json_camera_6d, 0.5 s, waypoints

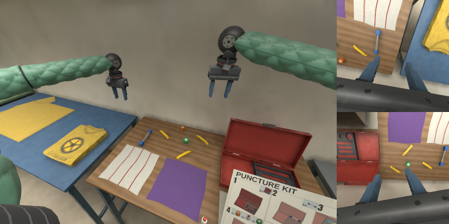R 219 -77 575, 0 83 56, -99 -6 9, 54. L -291 -91 807, 0 83 56, -94 -20 29, 56. Base. Camera 755, 0 -83 -56
{"right": {"position": [0.219, -0.077, 0.575], "rotation": [-0.110, 0.559, -0.822, -0.994, -0.063, 0.090], "gripper": 0.054}, "left": {"position": [-0.291, -0.091, 0.807], "rotation": [-0.351, 0.528, -0.774, -0.936, -0.197, 0.291], "gripper": 0.056}, "base": [0.000, 0.000, 0.000]}

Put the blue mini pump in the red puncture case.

{"right": {"position": [0.219, -0.077, 0.576], "rotation": [-0.110, 0.558, -0.822, -0.994, -0.064, 0.090], "gripper": 0.054}, "left": {"position": [-0.232, 0.068, 0.907], "rotation": [-0.347, 0.647, -0.679, -0.936, -0.198, 0.290], "gripper": 0.056}, "base": [0.000, 0.000, 0.000]}
